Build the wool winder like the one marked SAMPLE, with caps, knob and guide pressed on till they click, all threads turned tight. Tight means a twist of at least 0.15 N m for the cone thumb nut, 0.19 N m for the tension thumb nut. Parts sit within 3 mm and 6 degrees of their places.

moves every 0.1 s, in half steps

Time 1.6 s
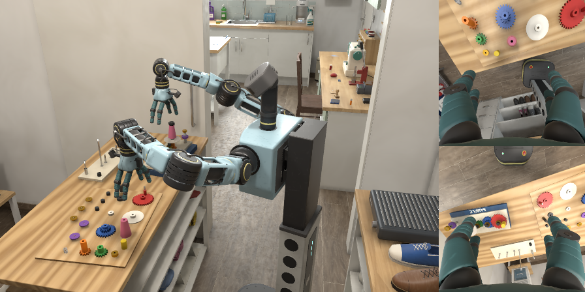C527 R435672651500600500452500412112t519434631i519566631m481566631r481434631e507645651 L420696542500600500548500588112t519566631i519434631m481434631r481566631e472649486

R507500500 L504498501
R507494500e498498496 L504492501
R506480502e498484496 L504478501e499478502
R506462502e498466493 L503460500e499460502
R506446499e495458484 L503444500e498446503
R506440499e491454478 L504438501e498442503
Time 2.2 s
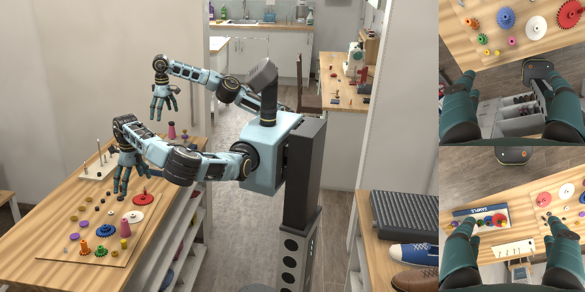C527 R435666651500600500452500412112t519434631i519566631m481566631r481434631e507640650 L420691542500600500548500588112t519566631i519434631m481434631r481566631e472644486

R506444499e496448492 L504442501e498442503
R506458502e502448511 L503456500e499450502
R506476502e504466515 L502474501e499468502
hold
hold
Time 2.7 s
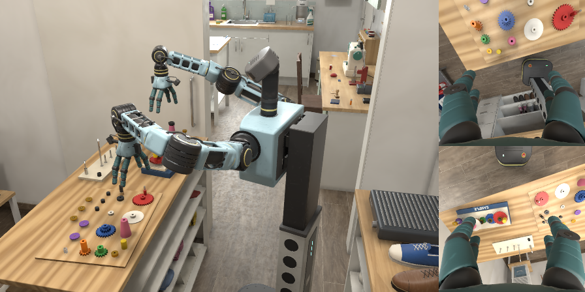C527 R435658651500600500452500412112t519434631i519566631m481566631r481434631e507631651 L420683542500600500548500588112t519566631i519434631m481434631r481566631e472635486

hold
hold
hold
R509498504
R529498519
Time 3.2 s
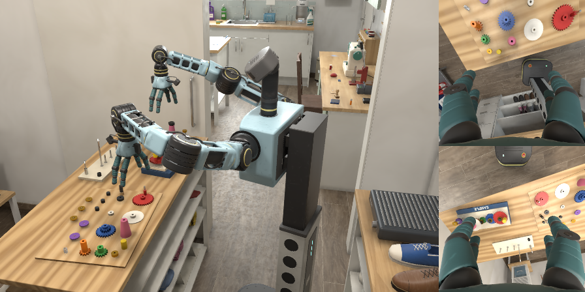C527 R435658651500600500452500412112t519434631i519566631m481566631r481434631e507631651 L420683542500600500548500588112t519566631i519434631m481434631r481566631e472635486

R551500532 L504498501
R574500545
R588500553
R594498554
R591498555
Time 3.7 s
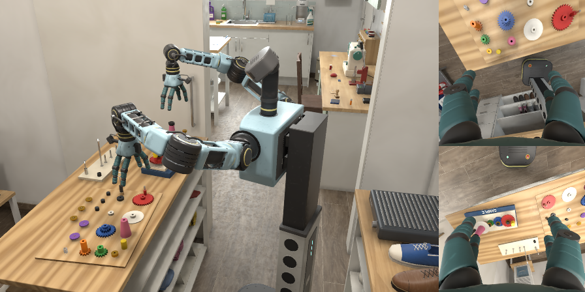C527 R446658658500600500452500412112t519434631i519566631m481566631r481434631e521625674 L420682542500600500548500588112t519566631i519434631m481434631r481566631e472635486

R591498555
R590498556
R592500558
R590500559
R590500559
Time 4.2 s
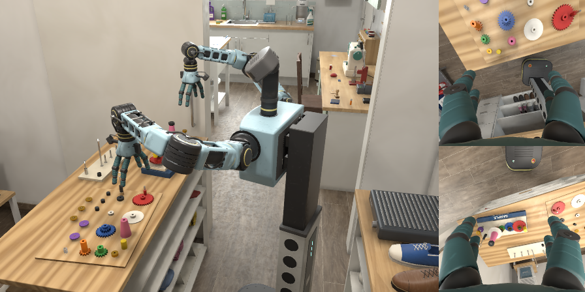C527 R466658671499600500452500412112t519434631i519566631m481566631r481434631e538625690 L420683542500600500548500588112t519566631i519434631m481434631r481566631e472635486

R589498558
R590498556
R590498556e581518535
R590498559e580520529
R590500559
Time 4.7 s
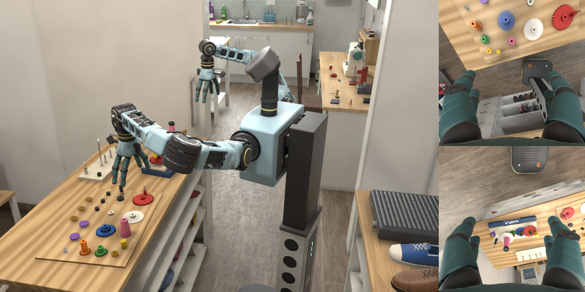C527 R485658683499600500452500412112t519434631i519566631m481566631r481434631e556629698 L420683542500600500548500588112t519566631i519434631m481434631r481566631e472635486

R589500558
R589498558
R589498558
R589498558
R571500545
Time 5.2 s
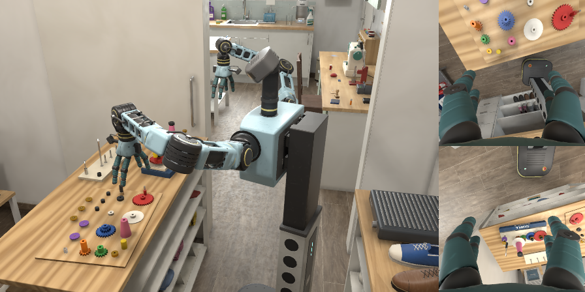C527 R503658695499600500452500412112t519434631i519566631m481566631r481434631e572636703 L420682542500600500548500588112t519566631i519434631m481434631r481566631e472635486

R544500528
hold
hold
R503498500
hold
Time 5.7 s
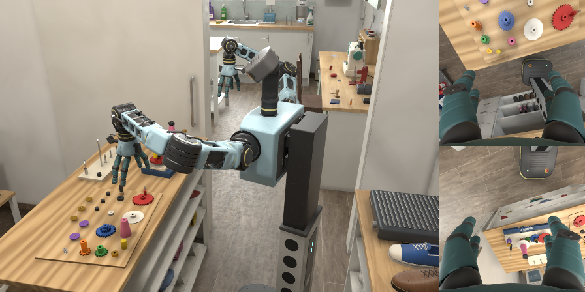C527 R508658699500600500452500412112t519434631i519566631m481566631r481434631e576639704 L420683542500600500548500588112t519566631i519434631m481434631r481566631e472635486

hold
B504496498
B511489495
B519482491
B525475487
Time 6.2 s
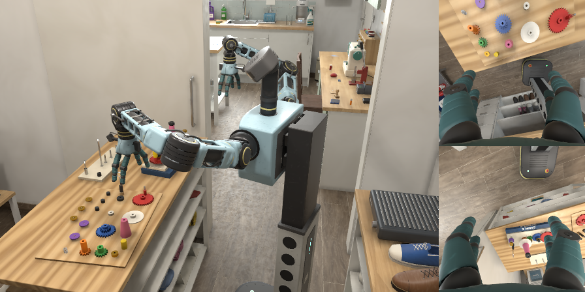C527 R508658704500600501451501413112t519434631i519566631m481566631r481434631e575639709 L418682548500600501549499587112t519566631i519434631m481434631r481566631e469635493

B531469484
B536463482
B540459480
B543456478
B546453477
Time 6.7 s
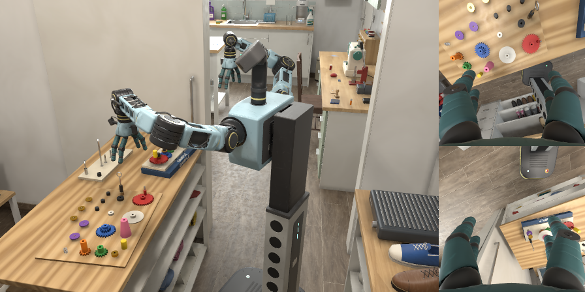C527 R510658736500600500445500417112t519434631i519566631m481566631r481434631e577639735 L409683587500600500555500583112t519566631i519434631m481434631r481566631e456635527

B547452476
B547452476
B546453477
B544455478
B541459479
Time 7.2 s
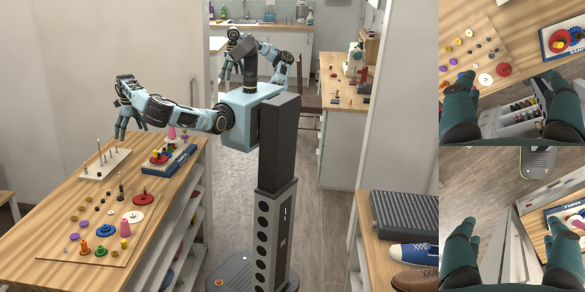C527 R515659775500600500437500422112t519434631i519566631m481566631r481434631e582639767 L401682636500600500563500578112t519566631i519434631m481434631r481566631e442635571

B537463481
B532468484
B526474487
B519481491
B512488494
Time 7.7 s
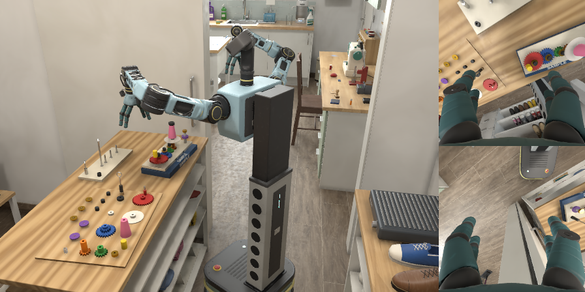C527 R520659800500600499433500426112t519434631i519566631m481566631r481434631e587639788 L399682667500600499567500574112t519566631i519434631m481434631r481566631e436636599

B505495497
hold
hold
hold
hold
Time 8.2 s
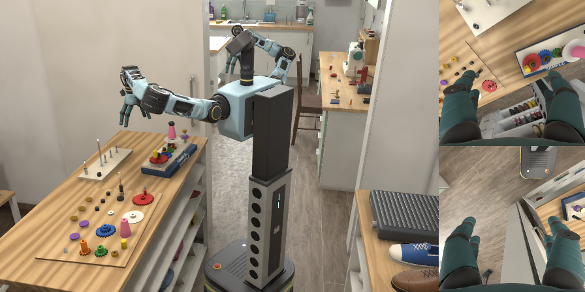C527 R521658800500600500433500426112t519434631i519566631m481566631r481434631e587639789 L399682668500600500567500574112t519566631i519434631m481434631r481566631e436635602

hold
hold
hold
hold
hold
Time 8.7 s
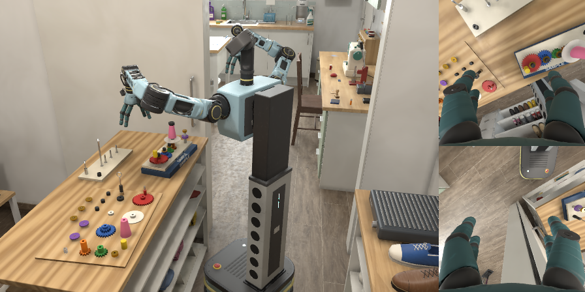C527 R521658800500600500433500426112t519434631i519566631m481566631r481434631e587639789 L398682669500600500567500574112t519566631i519434631m481434631r481566631e436635602

hold
hold
hold
L497502498499504504500
L485506494498510513500
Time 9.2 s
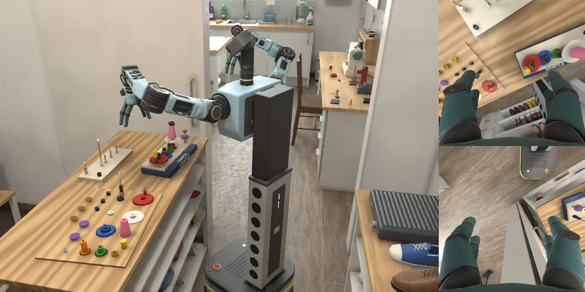C527 R521658800500600500433500426112t519434631i519566631m481566631r481434631e587639789 L398683669500600500568500574112t519566631i519434631m481434631r481566631e436635602

L469512492495518521500e504492501
L453516490492528531500e507488500
L434514489488538543500e510484500
L416506490486548557500e512486494
L399490495482560569500e515484493
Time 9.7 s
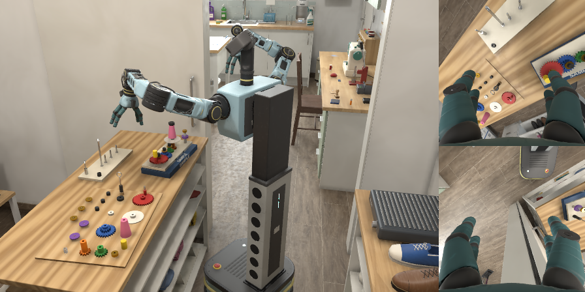C527 R521658800500600500433500426112t519434631i519566631m481566631r481434631e587639789 L386685667476597496579522557112t519566631i519434631m481434631r481566631e437633602

L388472500477572578500e517486490
L387452508469584586500e521484488
L393434520457596592500e523484485
L412420535443606597500e527484483
L442414552428616601500e531486481
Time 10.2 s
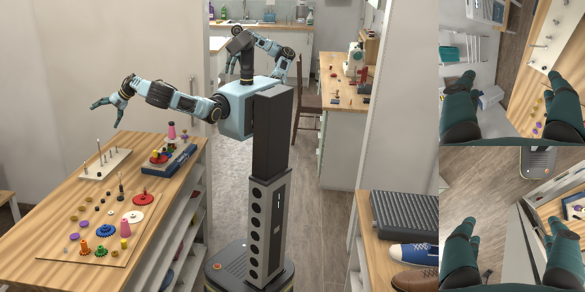C527 R521658800500600500433500426112t519434631i519566631m481566631r481434631e587639789 L362675670425566508566575497112t519566631i519434631m481434631r481566631e441630599

L476414567416622604500
L513414584408626608500
L548412597408628611500
L581416602410632612500e534502471
L609442588408632608500e534506471
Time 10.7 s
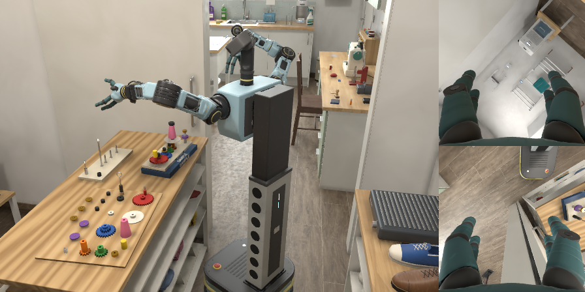C527 R521658800500600500433500426112t519434631i519566631m481566631r481434631e587639789 L362658686417524551477569431112t519566631i519434631m481434631r481566631e449628594

L626488555397628603500
L626542511387618596500e533516469
L607588460376608587500e531520468
L578620408369594577500e529522471
L544632359364580566500e527520473
